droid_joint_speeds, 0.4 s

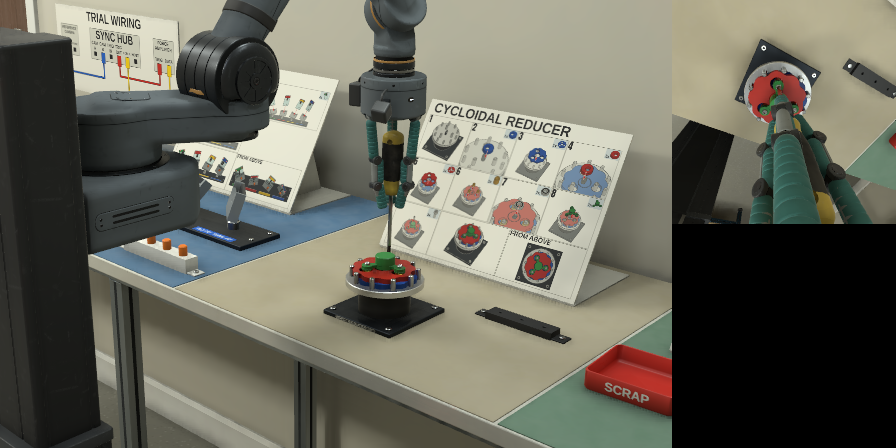R joints 32 -30 27 121 -10 37 -83, 510 -98 186, 0 0 -100, 95 -32 0, 26. Torso joints 892. Base. Camera -650 -1079 655, 69 65 -32, 69 -72 1

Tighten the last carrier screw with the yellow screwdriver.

[-0.28, 0.38, -0.06, 0.12, 0.02, -0.09, 2.13, 1.00, 0.000, 0.000, 0.000, 0.000]
